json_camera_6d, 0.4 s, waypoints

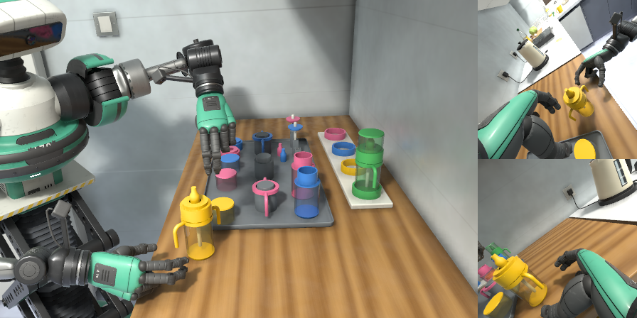R -138 185 757, 63 -1 77, 75 23 -62, 74, tips 15 2 124, 24 91 125, 6 92 125, -10 40 66, -21 39 60. L -59 4 842, 6 92 40, -17 -38 91, 63, tips 15 -8 124, 24 -86 125, 7 -86 125, -10 -40 66, -21 -39 59. Base. Camera 516, -5 -91 -41
{"right": {"position": [-0.138, 0.185, 0.757], "rotation": [0.169, -0.974, -0.152, 0.755, 0.227, -0.615], "gripper": 0.074, "thumb": [0.015, 0.002, 0.124], "index": [0.024, 0.091, 0.125], "middle": [0.006, 0.092, 0.125], "ring": [-0.010, 0.040, 0.066], "little": [-0.021, 0.039, 0.060]}, "left": {"position": [-0.059, 0.004, 0.842], "rotation": [-0.984, 0.118, -0.131, -0.167, -0.384, 0.908], "gripper": 0.063, "thumb": [0.015, -0.008, 0.124], "index": [0.024, -0.086, 0.125], "middle": [0.007, -0.086, 0.125], "ring": [-0.010, -0.040, 0.066], "little": [-0.021, -0.039, 0.059]}, "base": [0.000, 0.000, 0.000]}

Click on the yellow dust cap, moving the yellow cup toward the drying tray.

{"right": {"position": [-0.138, 0.184, 0.756], "rotation": [0.169, -0.975, -0.147, 0.754, 0.224, -0.617], "gripper": 0.074, "thumb": [0.015, 0.003, 0.124], "index": [0.024, 0.091, 0.125], "middle": [0.006, 0.091, 0.125], "ring": [-0.010, 0.040, 0.066], "little": [-0.021, 0.039, 0.060]}, "left": {"position": [-0.047, 0.032, 0.899], "rotation": [-0.990, 0.103, -0.091, -0.125, -0.395, 0.910], "gripper": 0.065, "thumb": [0.015, -0.007, 0.124], "index": [0.024, -0.087, 0.125], "middle": [0.006, -0.087, 0.125], "ring": [-0.010, -0.040, 0.064], "little": [-0.021, -0.039, 0.059]}, "base": [-0.001, -0.001, 0.000]}
